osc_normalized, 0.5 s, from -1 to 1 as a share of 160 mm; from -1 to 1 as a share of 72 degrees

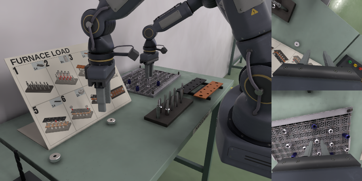R 584 -234 56, 1 1 -100, 9 100 1, 25. L 459 291 146, 0 0 -100, -40 92 0, 44. Base. Camera 100 716 418, 47 -79 -39, -86 -51 -1

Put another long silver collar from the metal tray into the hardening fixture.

[0.003, 0.011, -0.158, -0.006, 0.003, 0.000, 1.00, 0.000, 0.000, 0.000, 0.000, 0.000, 0.000, 0.20, 0.000, 0.000, 0.000]
